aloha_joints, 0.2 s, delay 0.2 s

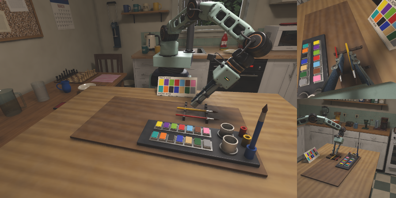R joints -34 65 4 51 -32 88 -46, 571 229 78, 0 -60 -80, -100 -1 0, 21. Torso joints 435. Base. Camera 1168 230 383, -84 -30 -45, -32 95 -4
[-0.602, 1.142, 0.069, 0.891, -0.560, 1.541, -0.794, 0.15, 0.435, 0.000, 0.000, 0.000]

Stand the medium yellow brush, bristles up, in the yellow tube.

[-0.631, 1.160, 0.049, 0.903, -0.588, 1.559, -0.780, 0.15, 0.435, 0.000, 0.000, 0.000]
